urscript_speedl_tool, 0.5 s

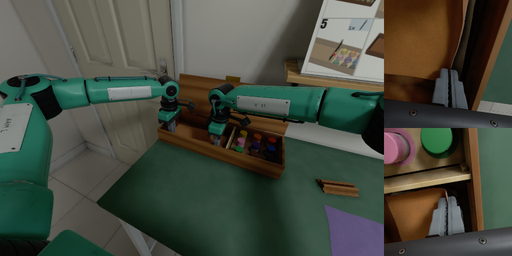R 99 419 463, 1 100 1, -42 1 -91, 2. L -88 424 550, 1 100 0, -43 0 -91, 2. Base. Head 22 36. Camera 462, 0 59 81, 100 0 0

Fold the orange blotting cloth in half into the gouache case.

speedl(in_tool([0.000, 0.007, 0.007, -0.01, 0.00, 0.00]), a=5) # right
rq_move(251) # right
speedl(in_tool([0.000, 0.008, 0.009, 0.00, 0.00, 0.00]), a=5) # left
rq_move(252) # left
set_base([0.000, 0.000, 0.000])
set_head([0.00, 0.00])
